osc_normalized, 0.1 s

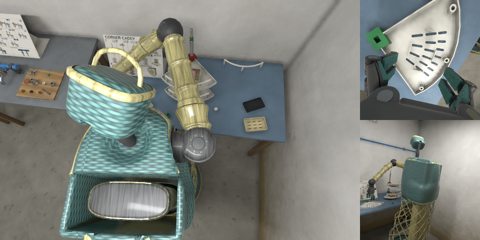R 523 287 99, 0 0 -100, -100 6 0, 103. Base. Camera -101 -204 1297, 35 7 -94, 3 -100 -6

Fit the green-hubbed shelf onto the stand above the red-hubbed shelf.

[0.001, -0.026, -0.086, 0.000, 0.000, 0.000, -0.83, 0.000, 0.000, 0.000]
